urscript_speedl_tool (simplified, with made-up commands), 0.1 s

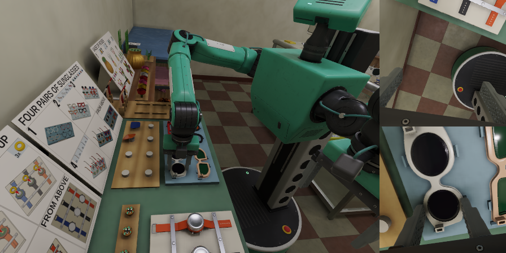R 16 505 488, -1 100 0, 100 1 7, 50. L 292 301 215, 0 100 0, -30 0 95, 110. Base. Camera 524, 6 57 82, 99 -11 0

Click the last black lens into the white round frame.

right: speedl(in_tool([0.006, -0.002, -0.010, 0.00, 0.00, 0.00]), a=5)
right: rq_move(118)
left: speedl(in_tool([0.000, 0.000, 0.000, 0.00, 0.00, 0.00]), a=5)
left: rq_move(0)
set_base([0.000, 0.000, 0.00])
